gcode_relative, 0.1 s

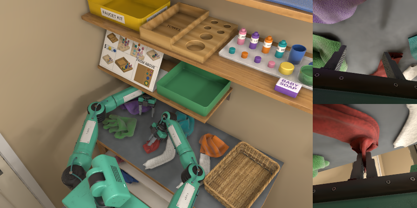R 542 191 52, -62 28 -73, -40 -92 0, 6. L 711 350 63, -31 -13 -94, 35 -94 2, 76. Base. Camera -156 -465 1362, 54 45 -71, 61 -79 -4

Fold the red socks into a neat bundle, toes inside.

T1 G91 G1 X2.1 Y-0.6 Z-3.5 A0.7 B1.7 C0.0 S4.9
